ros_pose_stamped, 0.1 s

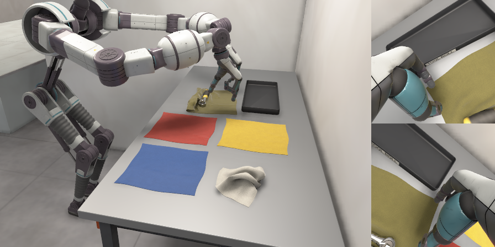R 889 -150 951, -33 -3 -94, 94 10 -33, 61, tips 22 3 155, 22 113 157, 9 54 91. L 869 98 948, -32 -4 -95, -94 -10 32, 19, tips 21 -30 153, 23 -86 155, 8 -55 93. Base. Camera 1040 -1446 1435, -22 87 -44, 97 24 0
right_pose: {position: {x: 0.8894, y: -0.1502, z: 0.9511}, orientation: {x: -0.660, y: -0.733, z: 0.123, w: 0.114}}
right_gripper: {position: 0.0605}
right_thumb: {thumb_x: 0.0215, thumb_y: 0.0027, thumb_z: 0.1554}
right_index: {index_x: 0.0217, index_y: 0.1133, index_z: 0.1568}
right_middle: {middle_x: 0.0086, middle_y: 0.0540, middle_z: 0.0910}
left_pose: {position: {x: 0.8692, y: 0.0980, z: 0.9484}, orientation: {x: 0.735, y: -0.658, z: -0.108, w: 0.124}}
left_gripper: {position: 0.0193}
left_thumb: {thumb_x: 0.0209, thumb_y: -0.0304, thumb_z: 0.1530}
left_index: {index_x: 0.0227, index_y: -0.0855, index_z: 0.1546}
left_middle: {middle_x: 0.0084, middle_y: -0.0545, middle_z: 0.0929}
base: {forward: 0.0000, left: 0.0000, turn_left: 0.000}

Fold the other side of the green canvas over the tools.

right_pose: {position: {x: 0.8942, y: -0.1498, z: 0.9479}, orientation: {x: -0.658, y: -0.739, z: 0.105, w: 0.101}}
right_gripper: {position: 0.0665}
right_thumb: {thumb_x: 0.0215, thumb_y: -0.0003, thumb_z: 0.1534}
right_index: {index_x: 0.0217, index_y: 0.1163, index_z: 0.1548}
right_middle: {middle_x: 0.0085, middle_y: 0.0540, middle_z: 0.0934}
left_pose: {position: {x: 0.8708, y: 0.1001, z: 0.9452}, orientation: {x: 0.740, y: -0.657, z: -0.092, w: 0.109}}
left_gripper: {position: 0.0191}
left_thumb: {thumb_x: 0.0211, thumb_y: -0.0301, thumb_z: 0.1531}
left_index: {index_x: 0.0221, index_y: -0.0854, index_z: 0.1546}
left_middle: {middle_x: 0.0081, middle_y: -0.0544, middle_z: 0.0921}
